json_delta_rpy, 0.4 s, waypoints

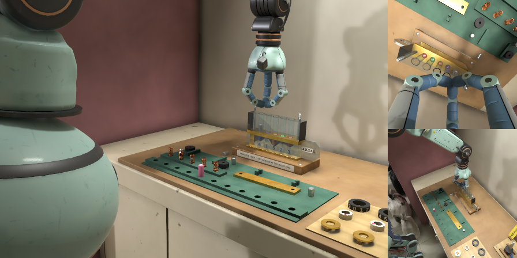R 550 6 137, -1 0 -100, 3 100 0, 0, tips 0 -9 133, 7 4 134, -6 3 133. Base. Camera -265 -565 341, 68 68 -26, 71 -70 1

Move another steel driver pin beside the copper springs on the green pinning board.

{"arm": {"position": {"x": -37.9, "y": 48.9, "z": 11.9}, "rotation": {"roll": -0.5, "pitch": 0.0, "yaw": -32.1}, "grip": 0.23, "thumb": {"thumb_x": 0.0, "thumb_y": -15.7, "thumb_z": -1.3}, "index": {"index_x": 14.0, "index_y": 8.0, "index_z": -1.0}, "middle": {"middle_x": -15.0, "middle_y": 9.0, "middle_z": -1.0}}, "base": {"forward": -0.1, "left": 0.0, "turn_left": 0.0}}
